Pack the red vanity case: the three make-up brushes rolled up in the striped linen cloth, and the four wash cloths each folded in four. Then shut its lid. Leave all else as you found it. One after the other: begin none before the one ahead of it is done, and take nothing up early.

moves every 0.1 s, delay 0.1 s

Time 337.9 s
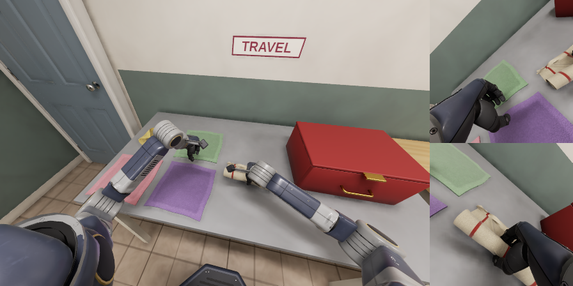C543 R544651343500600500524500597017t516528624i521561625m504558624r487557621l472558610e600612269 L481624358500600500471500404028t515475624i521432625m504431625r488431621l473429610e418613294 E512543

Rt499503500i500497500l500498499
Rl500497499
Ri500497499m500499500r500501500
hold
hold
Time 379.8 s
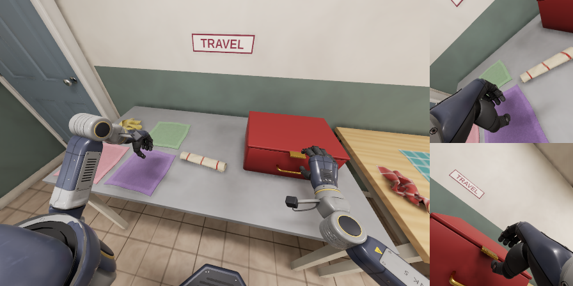C543 R585604333516557580511418556044t515517624i521576625m504576625r488577622l472579609e623600214 L432612352500600500480500402028t515475624i521432625m504431625r488431621l473429610e402612275 E512543

L501499499
hold
hold
R501502502t500501500i500498500m500499500r500498500l500499500
R502505504t500505500i500495500m500495500r500495500l500496500
R502508506r500495500l500496500
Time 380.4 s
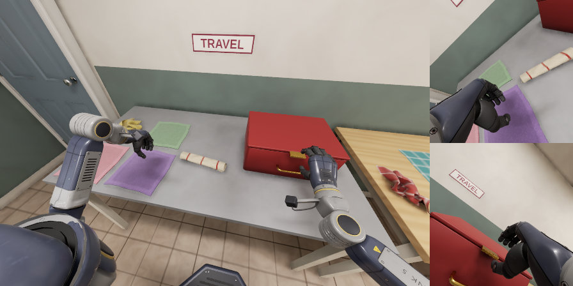C543 R586605334517557580511418556041t515519624i521575625m504575625r488576622l472578609e622601215 L433611352500600500480500402028t515475624i521432625m504431625r488431621l473429610e402612275 E512543

R502510508i500495500m500496500r500495500l500495500
R503509510t500503500m500497500r500496500l500496500
R503507511t500503500m500499500r500498500
R502505511t500501500m500498500r500499500
R502502511t500503500i500498500m500499500
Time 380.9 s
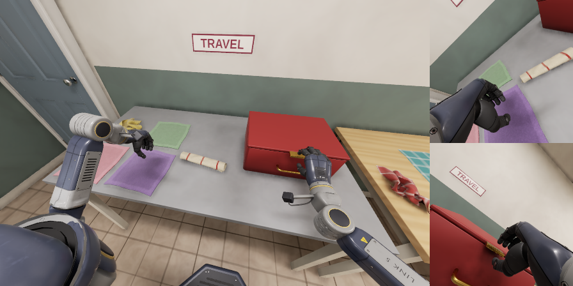C543 R587610340516557580511418556031t515524624i521570625m504570625r488570622l472572609e621604219 L433611352500600500480500402028t515475624i521432625m504431625r488431621l473429610e402612275 E512543

R503501511t500508499i500495499m500498500e503498513
R503501512t500502500i500499500m501500500e503497513
R503501513t500498500i500501500m500500501
R503500512
R502500509
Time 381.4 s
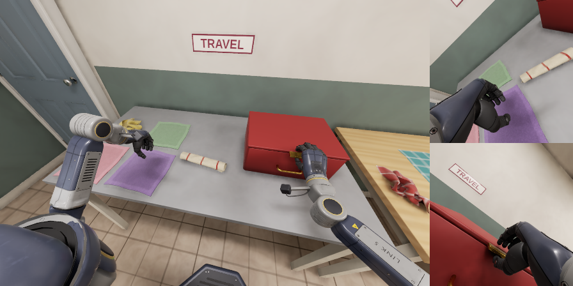C543 R589611347516557580512418556029t515525624i521568625m504569626r488570622l472572609e622604226 L433612352500600500480500402028t515475624i521432625m504431625r488431621l473429610e402612275 E512543

R501499506500500500500i500501500
R501499503m500500499
hold
hold
hold
R499498499
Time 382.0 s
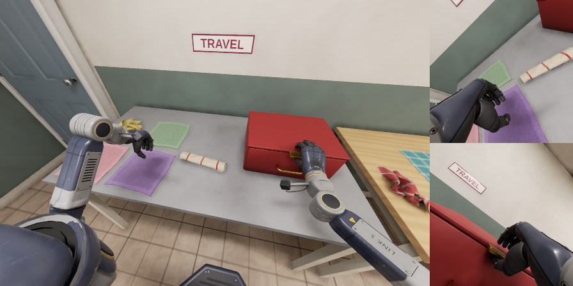C543 R589611349516557580512418556030t515524624i521569625m504569625r488570622l472572609e622604228 L433612352500600500480500402028t515475624i521432625m504431625r488431621l473429610e402612275 E512543

R499496499
R500494499
R500493499
R500493499t500502500
R500492499t500505500
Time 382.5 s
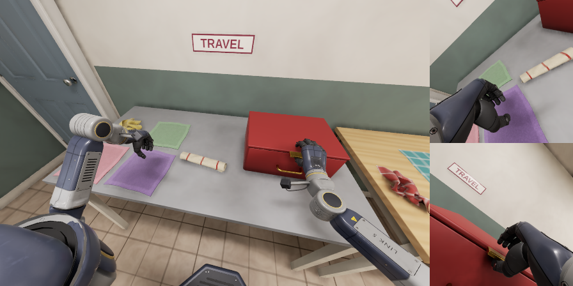C543 R589609349516558580512418556035t515519625i521569625m504569625r488570622l472572609e622603228 L432612352500600500480500402028t515475624i521432625m504431625r488431621l473429610e402612275 E512543

R500491498t500507500
R499491498t500510499
R499491498t500512499
R499491498t500514498
R500490497t500515498
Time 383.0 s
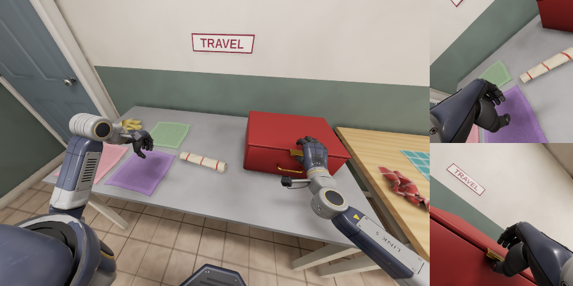C543 R589606350516557581512418556036t515519625i521569625m504569625r488570622l472572609e623602229 L432612352500600500480500402028t515475624i521432625m504431625r488431621l473429610e402612274 E512543

R500490497t500515497
R500492498
Rt499513497
R499497497
Rt500512498
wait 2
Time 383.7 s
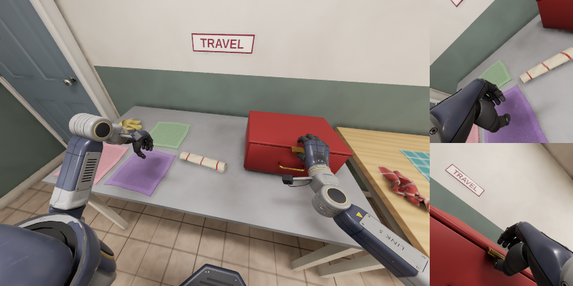C543 R589604350516557581512418556029t515525624i521569625m504569625r488570622l472572609e624600229 L432612352500600500480500402028t515475624i521432625m504431625r488431621l473429610e402612274 E512543

R499499496499500500500
R499501496e503495501
R499502496
R499502496499500500500t500509498
R500503496
R500503497
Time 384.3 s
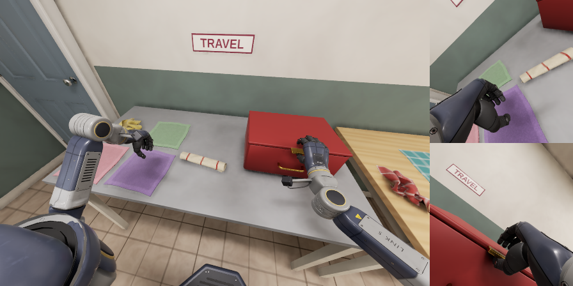C543 R589606349517557580511418556029t515526624i521569625m504569625r488570622l472572609e623601228 L432611352500600500480500402028t515475624i521432625m504431625r488431621l473429610e402612275 E512543

R500503498
R500504498t501508498
R500504499
R500504499t501507498
R500504499
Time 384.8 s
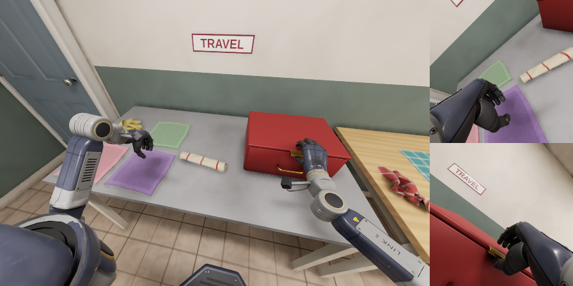C543 R589608349516558580511418556029t515526624i521569625m504569625r488570622l472572609e622603227 L432611352500600500480500402028t515475624i521432625m504431625r488431621l473429610e402612275 E512543

R500503499t500507499
R500501499
hold
Rt500506499
hold
Rt500505499 L501500499t500501500i500499500m500499500r500499500l500499500
L509500497502501500500
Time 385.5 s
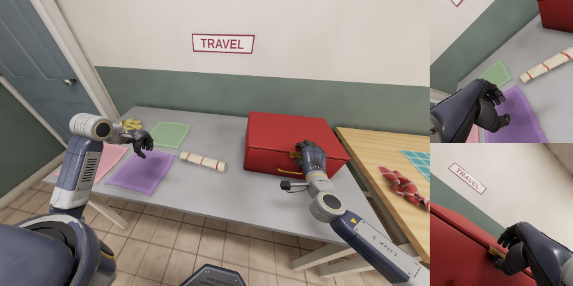C543 R589610349517558580511418556028t515526624i521569625m504569625r488570622l472572609e622604227 L433612352500600500480500402028t515475624i521432625m504431625r488431621l473429610e402612275 E512543

Rt500504500 L520499495505501499500
L530500493507501498500e509511496
Rt501504500 L537501491508502498500
L539501491509503498500
L539502491509502498500
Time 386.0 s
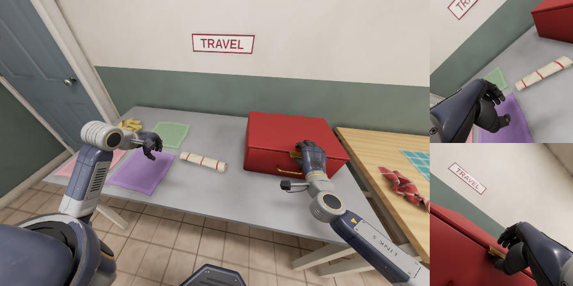C543 R589610349517558580511418556030t515525625i521569625m504569625r488570622l472572609e622604227 L447612349503599511477512403030t515476624i521431625m504431625r488430621l473428610e408619273 E512543

L539503491508502498500
L539503491508502498500e517515496
L539504491509503498500e517514493
Rt500504499 L539504491509503497500
L539504491509502497500
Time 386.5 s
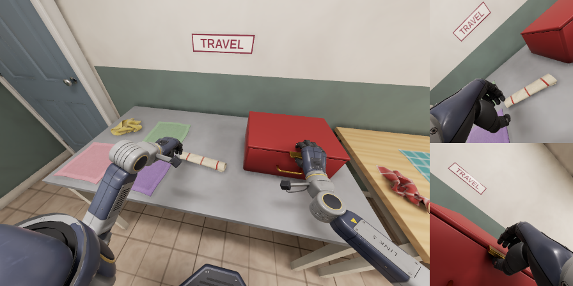C543 R589610349517558580511418556030t515525625i521569625m504569625r488570622l472572609e622604227 L469614346507596528474529408030t515476624i521431625m504431625r488430621l473428610e418628270 E512543

L538505490509502497500
L537507490510502497500e528518476
L537509491510502497500e531518468
L535510491510502497500e530515466
L533509492510502497500e512507476
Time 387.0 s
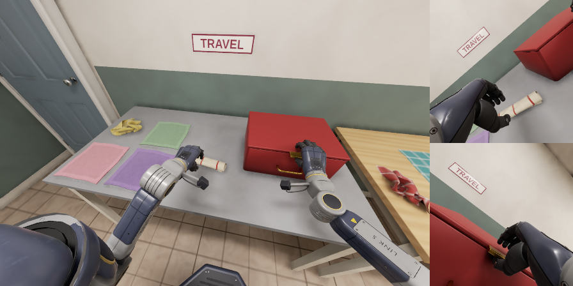C543 R589610349517558580511418557029t515525624i521569625m504569625r488570622l472572609e622604227 L489617342513590542473544415030t515476624i521431625m504430625r488430621l473428610e431636260 E512543

Rt500503500 L533510492510502496500e494499490
L536512491510502496500e490497497
L537513491510502497500e496498500
L538512491510502497500e502500500
L538511491509502496500e511503498
